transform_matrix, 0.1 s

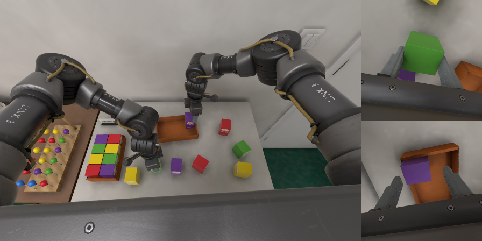R 562 -88 117, 0 1 -100, -100 -9 -1, 74. L 339 101 88, 0 0 -100, 98 22 0, 57. Base. Head -3 58. Camera 119 -2 774, 53 -3 -85, -6 -100 0
right matrix: 0.094 -0.996 0.004 0.562 -0.995 -0.094 0.012 -0.088 -0.011 -0.005 -1.000 0.117; gripper: 0.074
left matrix: -0.221 0.975 0.000 0.339 0.975 0.221 -0.002 0.101 -0.002 -0.001 -1.000 0.088; gripper: 0.057
base: 0.000 0.000 0.000
head: -0.056 1.014

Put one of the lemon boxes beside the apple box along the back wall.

right matrix: 0.257 -0.966 0.002 0.519 -0.966 -0.257 0.012 -0.122 -0.011 -0.005 -1.000 0.122
left matrix: -0.204 0.979 0.000 0.373 0.979 0.204 -0.002 0.082 -0.002 -0.001 -1.000 0.134; gripper: 0.055
head: -0.057 1.011
